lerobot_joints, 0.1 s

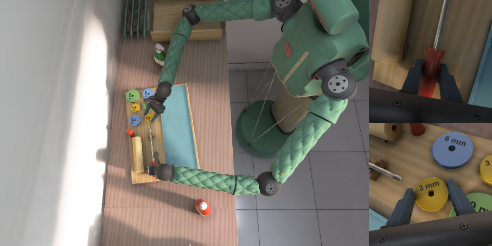R joints 60 39 -74 96 -140 54 41, 926 -117 33, 62 25 -74, 38 -93 0, 53. L joints 58 31 -56 73 -109 71 -77, 999 184 42, 26 -38 -89, -91 22 -36, 27. Torso joints 923. Base. Camera 875 544 1607, -8 -33 -94, -93 37 -5
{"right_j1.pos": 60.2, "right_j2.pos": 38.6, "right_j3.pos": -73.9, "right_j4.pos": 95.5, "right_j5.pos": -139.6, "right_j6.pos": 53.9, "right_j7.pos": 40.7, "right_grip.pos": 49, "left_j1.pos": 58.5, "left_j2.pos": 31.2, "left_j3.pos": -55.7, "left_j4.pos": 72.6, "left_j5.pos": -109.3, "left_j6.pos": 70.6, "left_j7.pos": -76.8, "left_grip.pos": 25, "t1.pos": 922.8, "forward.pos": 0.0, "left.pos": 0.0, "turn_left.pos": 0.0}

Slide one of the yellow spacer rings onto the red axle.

{"right_j1.pos": 62.7, "right_j2.pos": 39.8, "right_j3.pos": -75.0, "right_j4.pos": 98.0, "right_j5.pos": -137.1, "right_j6.pos": 54.2, "right_j7.pos": 38.6, "right_grip.pos": 40, "left_j1.pos": 57.9, "left_j2.pos": 32.6, "left_j3.pos": -54.0, "left_j4.pos": 75.6, "left_j5.pos": -108.2, "left_j6.pos": 69.3, "left_j7.pos": -75.7, "left_grip.pos": 0, "t1.pos": 922.1, "forward.pos": -0.1, "left.pos": 0.0, "turn_left.pos": 0.0}
